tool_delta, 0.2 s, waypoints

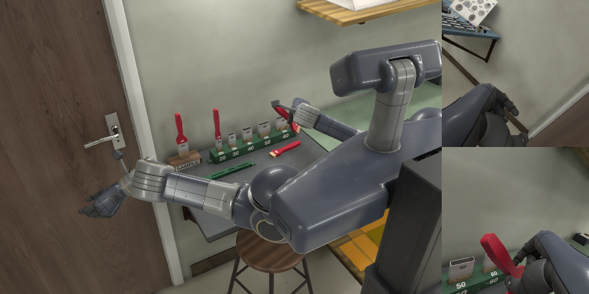R 206 793 1211, -21 86 46, 36 -37 86, 7, tips 15 31 124, 15 61 125, 7 44 67, -10 41 60, -21 40 54. L -488 840 851, -86 44 24, 24 -4 97, 18, tips 15 -24 125, 16 -70 126, 6 -44 74, -10 -40 66, -21 -39 59. Base. Camera 959, -4 60 80, 100 7 0

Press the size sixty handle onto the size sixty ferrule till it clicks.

R509516500496510516493t500503499i500496499m499500500r500500500l500500501 L500500500500500500499t500500500i500500500m500500500r500500500l500500500 B500500500
